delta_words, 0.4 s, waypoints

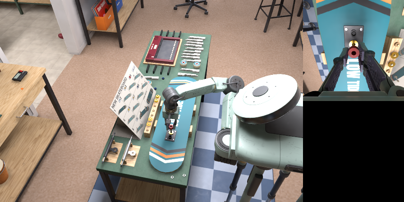R 30 1213 953, -1 100 0, -97 -1 24, 23. Base. Camera 1346, -5 72 69, 100 7 0

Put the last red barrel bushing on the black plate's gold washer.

R down 39 tipaway 0 close 10 B500500500
